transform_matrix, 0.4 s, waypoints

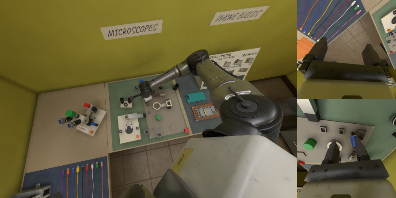R 405 -262 869, 0 1 -100, 93 -37 0, 43. L 325 375 1142, 0 0 -100, 0 -100 0, 94. Base. Head -50 69. Camera 196 -43 1646, 23 -28 -93, -77 -64 0
right matrix: 0.372 0.928 0.000 0.405 0.928 -0.372 0.006 -0.262 0.006 -0.002 -1.000 0.869; gripper: 0.043
left matrix: 1.000 0.000 0.000 0.325 0.000 -1.000 -0.001 0.375 0.000 0.001 -1.000 1.142; gripper: 0.094
base: 0.000 0.000 0.000
head: -0.873 1.200

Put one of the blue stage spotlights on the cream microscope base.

right matrix: 0.372 0.928 0.001 0.419 0.928 -0.372 0.005 -0.289 0.005 -0.001 -1.000 0.863
left matrix: 1.000 0.000 0.000 0.325 0.000 -1.000 0.000 0.375 0.000 0.000 -1.000 1.142
head: -0.871 1.199
